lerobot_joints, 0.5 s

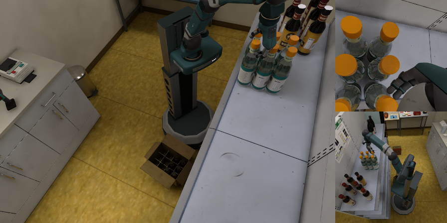R joints 1 18 48 113 6, 483 12 1493, -60 7 -80, 79 -10 -60, 54, tips 15 12 124, 21 81 125, 4 82 125. Torso joints 759. Base. Camera 900 -599 2104, -49 21 -85, 53 84 -10
{"j1.pos": 0.9, "j2.pos": 18.5, "j3.pos": 48.1, "j4.pos": 113.2, "j5.pos": 6.2, "grip.pos": 57, "thumb_x.pos": 15.4, "thumb_y.pos": 12.1, "thumb_z.pos": 124.5, "index_x.pos": 21.1, "index_y.pos": 81.4, "index_z.pos": 125.3, "middle_x.pos": 4.0, "middle_y.pos": 81.5, "middle_z.pos": 125.2, "t1.pos": 759.1, "forward.pos": 0.0, "left.pos": 0.0, "turn_left.pos": 0.0}

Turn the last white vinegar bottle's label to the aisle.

{"j1.pos": 0.8, "j2.pos": 18.6, "j3.pos": 48.0, "j4.pos": 113.3, "j5.pos": 6.2, "grip.pos": 36, "thumb_x.pos": 15.4, "thumb_y.pos": 24.1, "thumb_z.pos": 124.5, "index_x.pos": 21.1, "index_y.pos": 69.4, "index_z.pos": 125.3, "middle_x.pos": 4.0, "middle_y.pos": 69.5, "middle_z.pos": 125.2, "t1.pos": 759.1, "forward.pos": 0.0, "left.pos": 0.0, "turn_left.pos": 0.0}
